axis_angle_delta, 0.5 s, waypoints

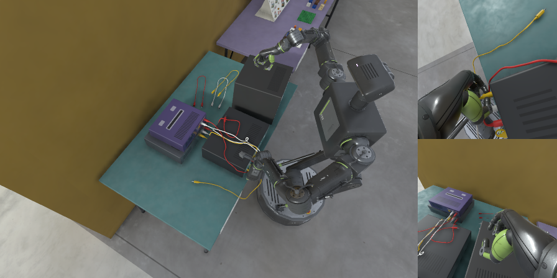R 378 -337 414, 21 37 -91, 87 -50 -1, 11, tips 17 29 106, 17 66 108, 6 44 74, -10 40 66, -21 39 59. L 430 112 72, -6 -53 -85, -29 -80 52, 0, tips 15 -35 106, 19 -56 108, 7 -45 63, -10 -43 56, -22 -42 51. Base. Camera 658 684 1391, 0 -51 -86, -100 0 0

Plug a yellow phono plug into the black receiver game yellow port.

right position: 0.1 0.0 0.0; rotation: 0.30 0.96 0.01 0.1; gripper: 1.2; thumb: 0.0 0.0 0.0; index: 0.0 0.0 0.0; middle: 0.0 0.0 0.0; ring: 0.0 0.0 0.0; little: 0.1 0.0 0.0
left position: 1.1 -0.7 0.2; rotation: 0.22 0.47 0.85 4.6; gripper: 0.0; thumb: 0.5 -1.8 -1.0; index: 0.4 1.7 -1.1; middle: 0.0 0.0 0.0; ring: 0.0 0.0 0.0; little: 0.1 0.1 0.1
base: 0.0 0.0 0.0
